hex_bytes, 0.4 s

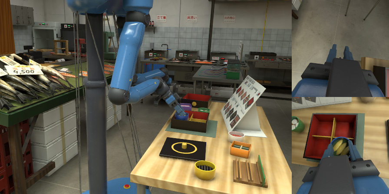R 216 438 1355, 67 74 -4, -6 0 -100, 50. L 186 445 2030, 22 69 69, 95 0 -30, 27. Base. Camera 1345, 1 25 97, 100 -2 0

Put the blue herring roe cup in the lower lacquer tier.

72D8038E5800800800738800800800800800800B7C800800800
